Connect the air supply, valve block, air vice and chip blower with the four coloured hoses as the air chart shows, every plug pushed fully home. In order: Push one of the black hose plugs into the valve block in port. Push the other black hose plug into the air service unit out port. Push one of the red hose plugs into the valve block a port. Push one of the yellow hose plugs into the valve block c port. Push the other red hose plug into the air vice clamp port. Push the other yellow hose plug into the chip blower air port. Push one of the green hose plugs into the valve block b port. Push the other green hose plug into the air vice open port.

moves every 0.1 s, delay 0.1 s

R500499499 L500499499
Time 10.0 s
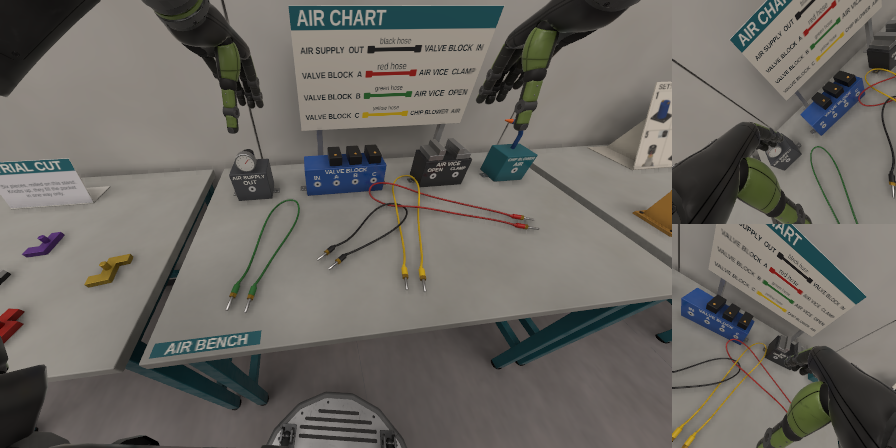C545 R565531344500600500505500600096t515488623i521606624m504606625r487607622l472604602e613523276 L463536351500600500494500400096t515512623i521394624m504394625r487393622l472396602e402525294

R500497499 L500497499
R500493499e500494500 L500493499e500494500
R499486499e500487500 L500487498e499487500
R499480498e500481500 L499481498e499482500
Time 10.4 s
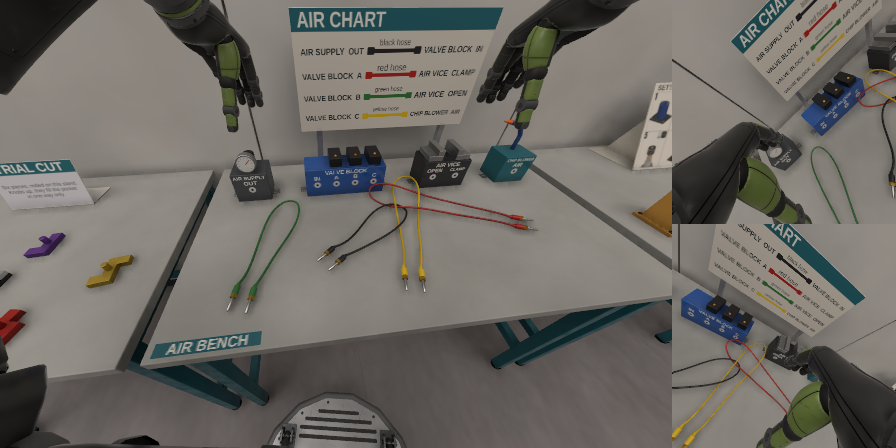C545 R565531344500600500505500600096t515488623i521606624m504606625r487607622l472604602e613523276 L463535351500600500495500400096t515512623i521394624m504394625r487393622l472396602e402524294

R499476498e499479501 L499476499e501479500
R500474499e498478501 L500473499e502478501
R500474499e498478501 L500474499e502478501
R500477499e499479500 L500478499e500479500
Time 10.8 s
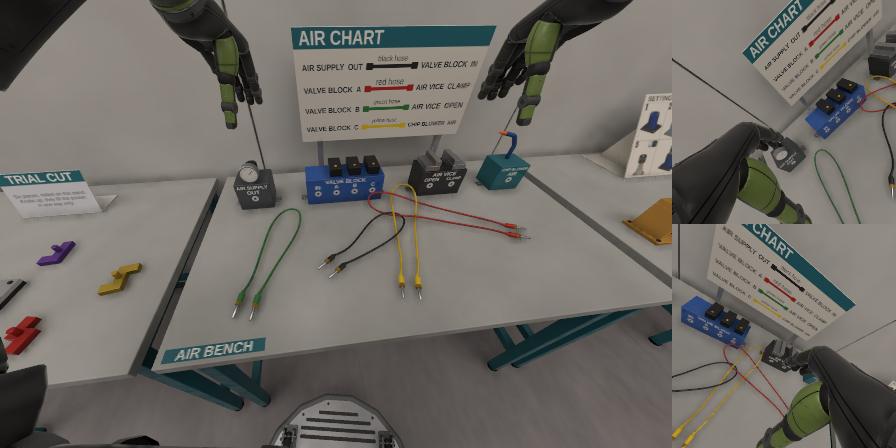C545 R565530344500600500505500600096t515488623i521606624m504606625r487607622l472604602e612522276 L463534351500600500495500400096t515512623i521394624m504394625r487393622l472396602e403524295

R500480499e500480500 L500480499e499480500
R499479499e500480500 L499479499e500480500
R499480499e500480500 L499479499e500481500
R500480498e500481500 L500479498e500481500
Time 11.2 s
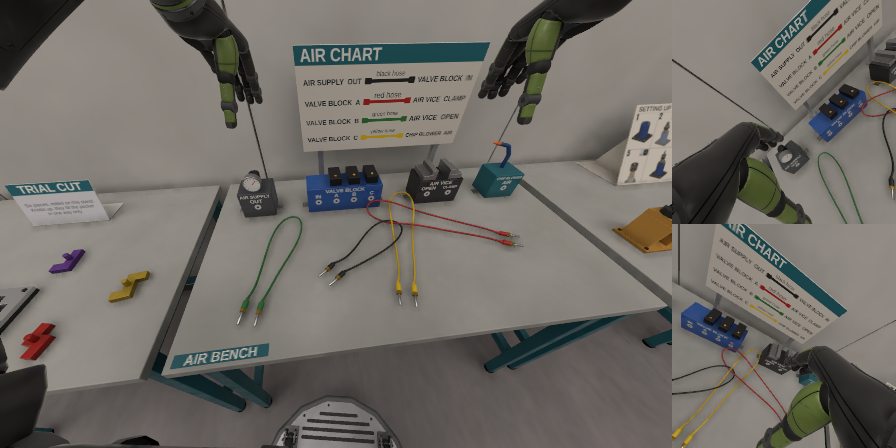C545 R565530344500600500505500600096t515488623i521606624m504606625r487607622l472604602e612522276 L463534351500600500495500400096t515512623i521394624m504394625r487393622l472396602e403524294

R500481498e501482500 L500481498e500482500
R500481499e500482501 L500481499e500482501
R500480499e500481501 L499480499e500481501
R500478499e499479501 L500478499e500479500
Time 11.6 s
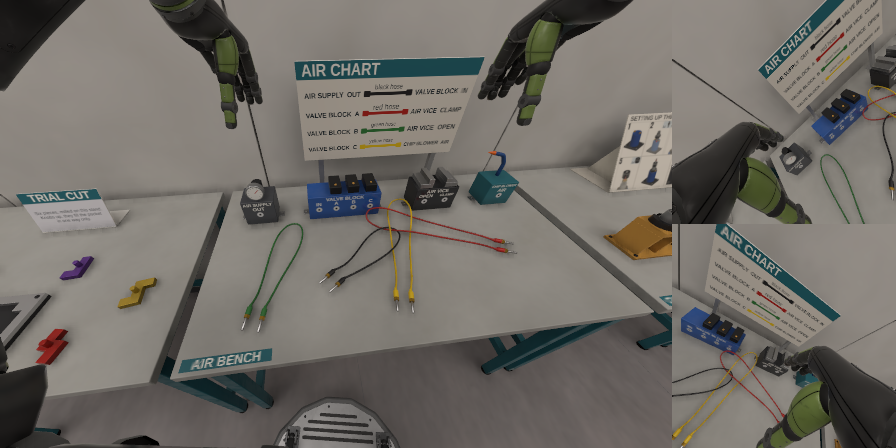C545 R565530344500600500505500600096t515488623i521606624m504606625r487607622l472604602e612522276 L463534351500600500495500400096t515512623i521394624m504394625r487393622l472396602e403524294

R499478498e500479500 L500479498e500479500
R499479498e500480500 L500479498e500480500
R500483499e501482500 L499483499e499483501
R500488499e502487500 L499488499e498487501
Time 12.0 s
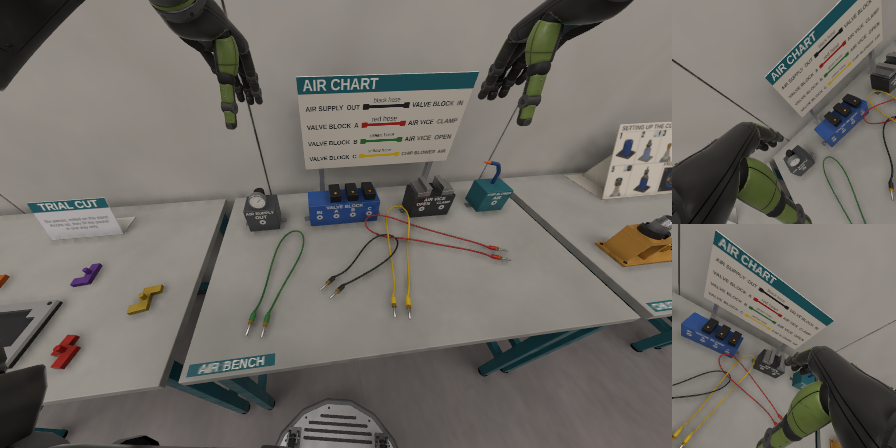C545 R565530343500600500505500600096t515488623i521606624m504606625r487607622l472604602e613522276 L463534350500600500495500400096t515512623i521394624m504394625r487393622l472396602e403524294

Le499493500
hold
hold
hold
